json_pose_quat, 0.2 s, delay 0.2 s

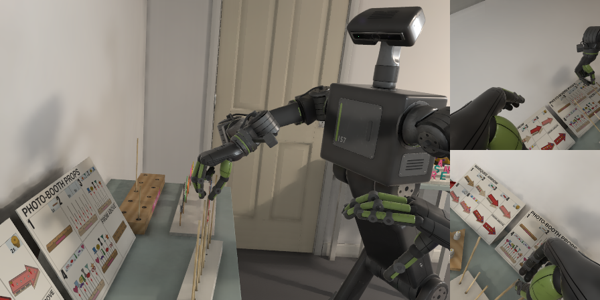R 539 -4 1033, 24 6 -97, 96 -15 23, 6, tips 14 33 124, 16 58 126, 4 51 122, -10 40 66, -22 38 59. L 446 423 1107, 55 -56 -62, -43 44 -79, 96, tips 15 12 123, 21 -106 124, 4 -106 125, -13 -107 122, -28 -104 102. Base. Camera 902 817 1371, -43 -87 -24, -90 42 8
{"right": {"position": [0.539, -0.004, 1.033], "rotation": [0.054, 0.749, 0.651, 0.112], "gripper": 0.006, "thumb": [0.014, 0.033, 0.124], "index": [0.016, 0.058, 0.126], "middle": [0.004, 0.051, 0.122], "ring": [-0.010, 0.040, 0.066], "little": [-0.022, 0.038, 0.059]}, "left": {"position": [0.446, 0.423, 1.107], "rotation": [0.164, -0.341, 0.832, -0.406], "gripper": 0.096, "thumb": [0.015, 0.012, 0.123], "index": [0.021, -0.106, 0.124], "middle": [0.004, -0.106, 0.125], "ring": [-0.013, -0.107, 0.122], "little": [-0.028, -0.104, 0.102]}, "base": [0.000, 0.000, 0.000]}

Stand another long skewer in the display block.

{"right": {"position": [0.537, -0.001, 1.008], "rotation": [0.054, 0.749, 0.650, 0.113], "ring": [-0.010, 0.040, 0.067], "little": [-0.021, 0.038, 0.059]}}
